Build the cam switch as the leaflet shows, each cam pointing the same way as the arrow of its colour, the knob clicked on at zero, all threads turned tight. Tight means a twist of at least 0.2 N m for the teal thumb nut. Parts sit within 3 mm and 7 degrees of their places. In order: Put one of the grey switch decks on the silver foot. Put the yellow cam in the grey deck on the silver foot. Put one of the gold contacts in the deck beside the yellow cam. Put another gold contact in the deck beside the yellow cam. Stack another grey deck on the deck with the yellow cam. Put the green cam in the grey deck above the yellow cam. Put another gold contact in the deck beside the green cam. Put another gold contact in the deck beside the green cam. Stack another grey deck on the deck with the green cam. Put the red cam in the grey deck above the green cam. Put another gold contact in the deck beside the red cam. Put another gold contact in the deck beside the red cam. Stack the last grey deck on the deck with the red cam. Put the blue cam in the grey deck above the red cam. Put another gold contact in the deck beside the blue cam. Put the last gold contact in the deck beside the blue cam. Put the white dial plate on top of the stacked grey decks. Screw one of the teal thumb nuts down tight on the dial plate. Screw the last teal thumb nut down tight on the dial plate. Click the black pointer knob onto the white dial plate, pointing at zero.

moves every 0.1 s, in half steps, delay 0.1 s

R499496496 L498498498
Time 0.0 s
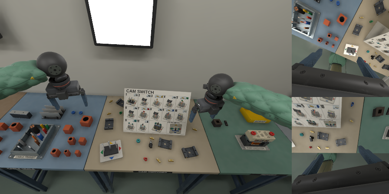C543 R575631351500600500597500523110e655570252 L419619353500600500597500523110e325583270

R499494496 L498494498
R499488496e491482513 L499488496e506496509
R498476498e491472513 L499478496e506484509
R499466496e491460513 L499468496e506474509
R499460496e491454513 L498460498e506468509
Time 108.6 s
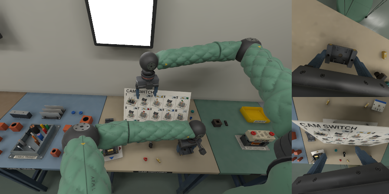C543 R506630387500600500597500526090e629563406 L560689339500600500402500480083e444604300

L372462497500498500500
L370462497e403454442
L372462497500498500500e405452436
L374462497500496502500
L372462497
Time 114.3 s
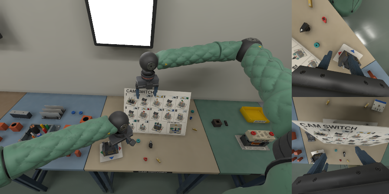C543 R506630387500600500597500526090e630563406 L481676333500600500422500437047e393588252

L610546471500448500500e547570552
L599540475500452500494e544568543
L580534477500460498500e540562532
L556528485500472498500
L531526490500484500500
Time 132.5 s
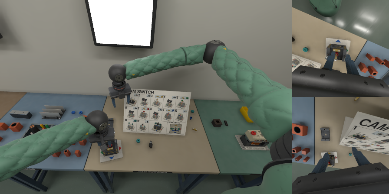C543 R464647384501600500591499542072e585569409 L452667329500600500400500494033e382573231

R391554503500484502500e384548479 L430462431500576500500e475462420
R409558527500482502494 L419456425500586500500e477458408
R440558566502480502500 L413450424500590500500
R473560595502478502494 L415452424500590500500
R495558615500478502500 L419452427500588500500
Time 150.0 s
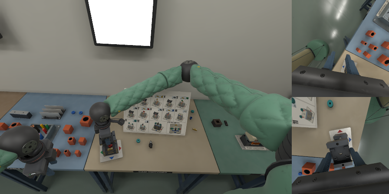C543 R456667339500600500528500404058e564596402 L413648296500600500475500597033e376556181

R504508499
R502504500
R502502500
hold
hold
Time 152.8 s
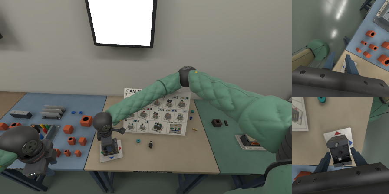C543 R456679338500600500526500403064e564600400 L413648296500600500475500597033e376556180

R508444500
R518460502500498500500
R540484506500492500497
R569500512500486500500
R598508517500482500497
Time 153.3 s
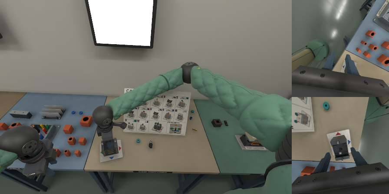C543 R461670339500600500530500404061e572596403 L413648296500600500475500597033e376556181

R620510522500478500500e602488518
R632512522500476500497e615482517
R632514522498474500500
R634514523498474500497
R634514523500474498500
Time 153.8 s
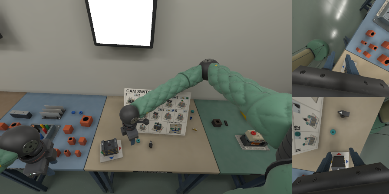C543 R493673345500600500549500413052e604592407 L413648296500600500475500597033e376556180

R630512522500476500497
R632514522500476498500e629474485
R630514522500474500497e629470477
R632514522500474498500
R632514522500476498497
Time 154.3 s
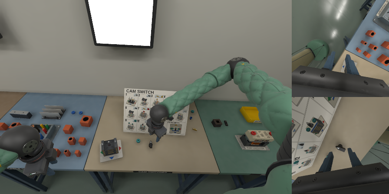C543 R527677351499600500568500426046e640586401 L413648296500600500475500597033e376557180

R634512523500474500500
R631512520500474500497
R631512520500474500500
R631514520500474498497
R630514522500476498500
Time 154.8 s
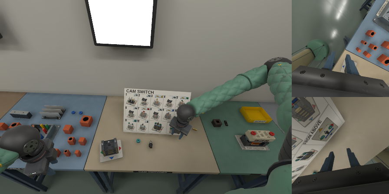C543 R561681356499600500583500444037e677575383 L414648296500600500475500597033e376557181

R632514524500476498497
R626512525500476500500
R612512541500476500500e579456422
R587510564500478500500e552474443 Le498498508
R554508590500482498497e523490474
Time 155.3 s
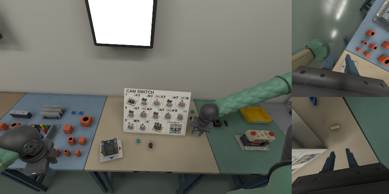C543 R593685365500600500593500463034e701563361 L414648296500600500475500597033e376557181

R520504614500486500500
R498504624500488500500 L498502498
R488502624502490500500
R490502610502492498500
R492502580502494498500
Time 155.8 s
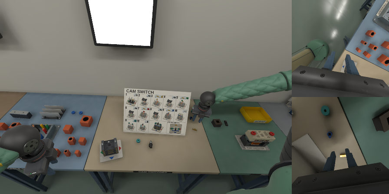C543 R597688396500600499597500474031e698564365 L413648297500600500475500597033e376556181

R495506554502496500500
R499516524
R501516504
R500508498
hold
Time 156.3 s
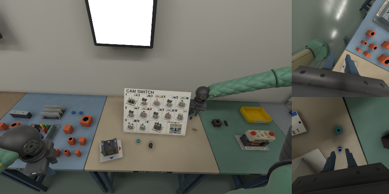C543 R596691406500600500597500477031e695566368 L414648296500600500475500597033e376556181

hold
hold
hold
R499496496
R497496493
hold
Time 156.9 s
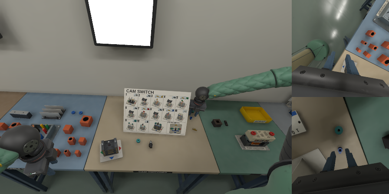C543 R596691406500600500597500477031e695566368 L413648296500600500475500597033e376556181

hold
hold
R499504496
R497512493500498500500
R497524493
R497532493
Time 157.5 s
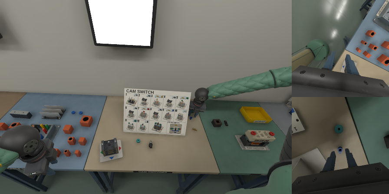C543 R595694405500600500597500477031e693567370 L413648296500600500475500597033e376556181

R497528493
R499516496
R500504498
hold
hold
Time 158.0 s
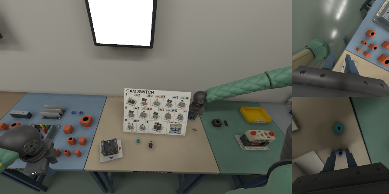C543 R595699404500600500597500477031e692568371 L413648296500600500475500597033e376556181

R498496498500498500480
hold
hold
hold
hold
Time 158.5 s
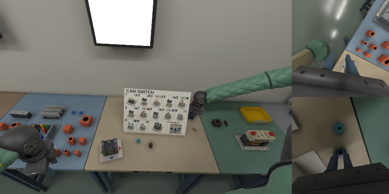C543 R595699405500600500598500478016e691568372 L413648296500600500475500597033e376556181

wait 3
R501484496
R501468496
R501442494
R503424484
R504428458
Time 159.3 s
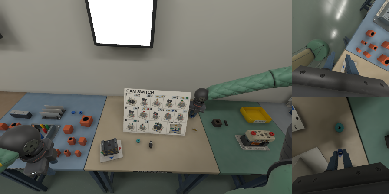C543 R595689403500600500598500478016e696565367 L413648296500600500475500597033e376556181

R506444430500498500500e529490469 Le499502514
R508468400500494500500e528492471
R509484382500494500500e521494476
R507492371500494498500e513494484
R495492373498492500500
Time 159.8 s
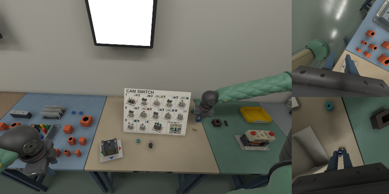C543 R596681378500600501598500482016e704562358 L414648296500600500475500597033e376556181

R468490392498488500500
R439488415498486500500
R404486440500486500500
R385486463500484500500
R373484471500482500500
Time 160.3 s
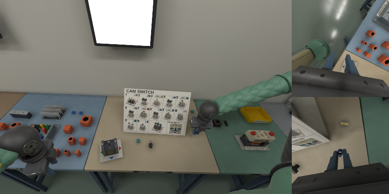C543 R578678359500600500600500494016e691568372 L413648296500600500475500597033e376556181

R372484475500482500500
R374482475500484500500e361548593
R375482473500484500500e356538588
R373482473500482502500
R372484475500482502500
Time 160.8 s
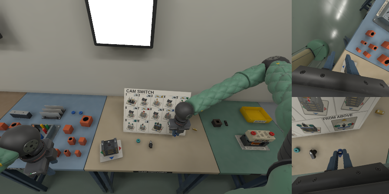C543 R545675353500600500600500510016e657580395 L413648296500600500475500597033e376556181

R372484477500484500500
R372484475500484500500e344522549
R371482474500482502500e340516538
R374484475500482502500
R374484475502482500500
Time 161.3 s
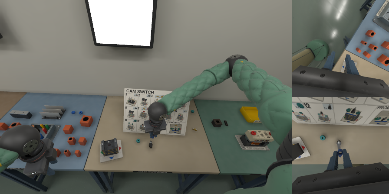C543 R511671347500600499597500525016e619586406 L413648296500600500475500597033e376556181

R372484475502482500500
R372482475500484502500e353508501
R374484477500484502500e362500497
R372482477500482502500
R376484476500482502500
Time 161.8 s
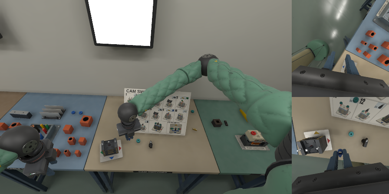C543 R478668341501600500592500540016e582587407 L413648296500600500475500597033e376556181

R392484481500486500500
R410488482500488500500
R439498488502492502500
R469510494502494502500
R490512500
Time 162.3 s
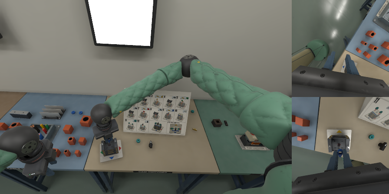C543 R457667338500600500587500549016e562588403 L413648296500600500475500597033e376556181

R500508500
R502504500
R502502498
hold
hold
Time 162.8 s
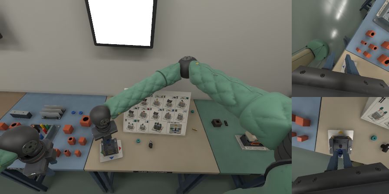C543 R456669337500600500587500549016e561589403 L413648296500600500475500597033e376556180

hold
hold
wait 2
R504498503
R505498503
hold
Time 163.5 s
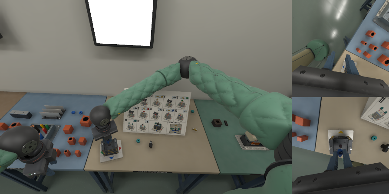C543 R456669338500600500587500549016e562589403 L413648296500600500475500597033e376556181

hold
R504498501
hold
R504500501
R502506498
R502512498
R504516499
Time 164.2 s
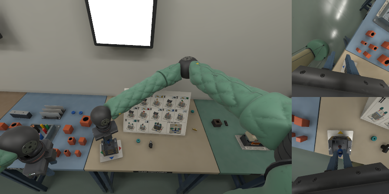C543 R456671338500600500587500549016e562590402 L413648296500600500475500597033e376556181

R504520501
R504534501
R504542499
R504534499
R502518500
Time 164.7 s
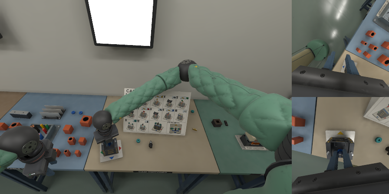C543 R457679338500600500587500549016e562594401 L413648296500600500475500597033e376556181

R502508500
hold
hold
R504500499498500500510
R504500499498500500506
hold
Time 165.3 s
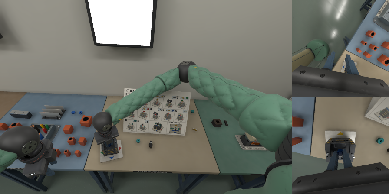C543 R457680338500600500587500549025e562595401 L413648296500600500475500597033e376556181

hold
R502494498
R502484498
R502466500
R502440500
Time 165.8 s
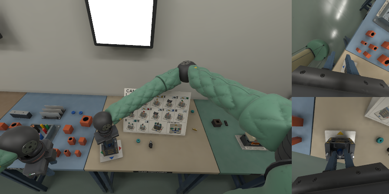C543 R457678338501600499587500549022e562593402 L413648296500600500475500597033e376556181

R504424503e496460507
R502428511
R499446526
R497478555500496500500
R493502584500494500503
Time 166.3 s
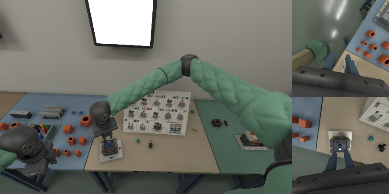C543 R456663342500600499587500550022e565585404 L413648296500600500475500597033e376556181

R489518606500494500500
R486524620500492500504
R488524624502492500500
R488522624502492500500
R487522626502492502500
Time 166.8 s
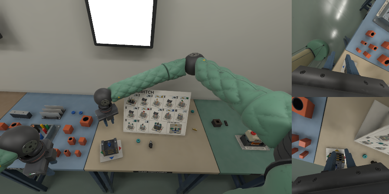C543 R452669371501600500583500555027e571585406 L413648296500600500475500597033e376556180

R487524626500492502504
R488524624500492500500e485508495
R487524628502492500500e475508493
R485524628502492500500
R490526624502492500504
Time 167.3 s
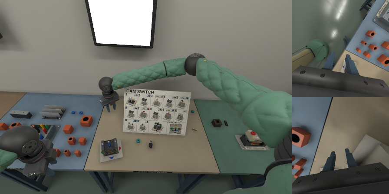C543 R448676404501600499579500561031e571586405 L413648296500600500475500597033e376556180

R494524623502492502500
R508520612502492502500
R539512589502492500500
R571506563502494500500
R604500539502496500500
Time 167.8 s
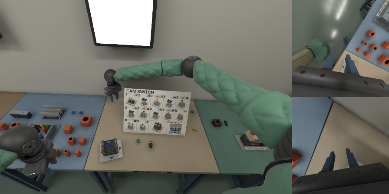C543 R452682433501600500574500567035e574589405 L413648296500600500475500597033e376555180

R623498518500496500503
R635496510500496500500
R631496508500496500504
R631496508500496500500e600490501
R627496507e598484497
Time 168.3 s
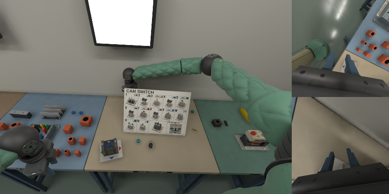C543 R484681437500600500572500570039e605585408 L413647296500600500475500597033e376556180

R627494507500498500500
R631494506500496500500
R633494506
R631494506498496500503
R627494505
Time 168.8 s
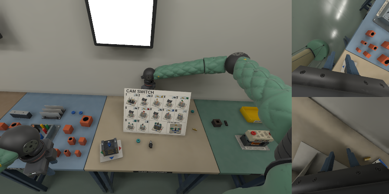C543 R518681439499600500570500572039e636581403 L413648296500600500475500597033e376556180

R625496506500496498500
R611500506
R593510502500498500500
R559532500e516502493
R533548498
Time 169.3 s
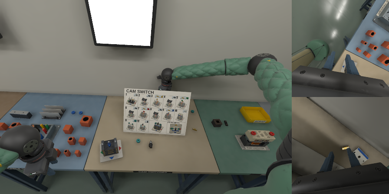C543 R546683441500600500568500573042e655578396 L414648296500600500475500597033e376556180

R510544500
R504530499
R501512496
hold
hold
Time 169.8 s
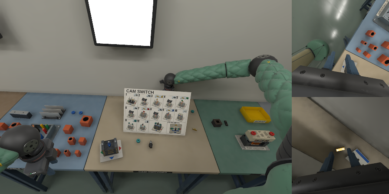C543 R549691441500600500568500573042e654580396 L413648296500600500475500597033e376556181

hold
hold
hold
R496498497
R495496495
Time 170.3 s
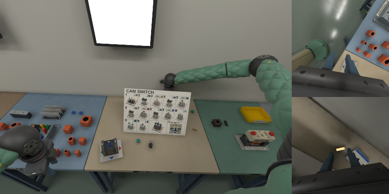C543 R549691441500600500568500573042e654580396 L413648296500600500475500597033e376556181

hold
hold
hold
R500512498500498500500
R500530500
R500536498
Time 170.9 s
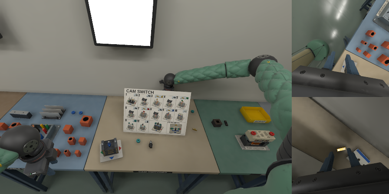C543 R548693441500600500567500574042e653581397 L413648296500600500475500597033e376556180

R500528498
R502514498
hold
hold
R501496496500500500482
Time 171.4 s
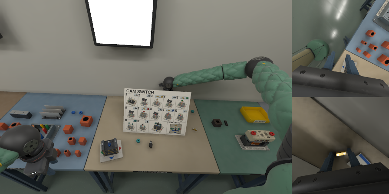C543 R548699441500600500567500574042e652582397 L413648296500600500475500597033e376556180

hold
hold
R498496498
hold
hold
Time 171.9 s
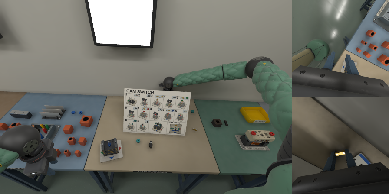C543 R548699441500600499567501574029e651582397 L413648296500600500475500597033e376556181

hold
hold
hold
R503496496
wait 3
R500482498
R498466498
